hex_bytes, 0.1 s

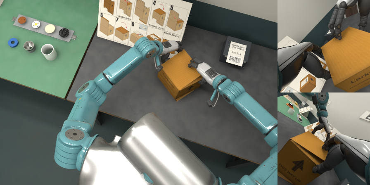R 244 1142 479, -23 91 35, -50 -42 75, 73, tips 15 -3 124, 21 83 125, 5 86 125. L 146 1161 565, 17 99 0, -79 13 -60, 69, tips 16 -5 124, 21 -89 125, 4 -89 125. Base. Camera 2102, 0 95 32, 100 0 0

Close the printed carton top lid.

7FC81F8008008008006358008008008008008008008008008008008007FF8068214A6800800800800800800800800800800800800
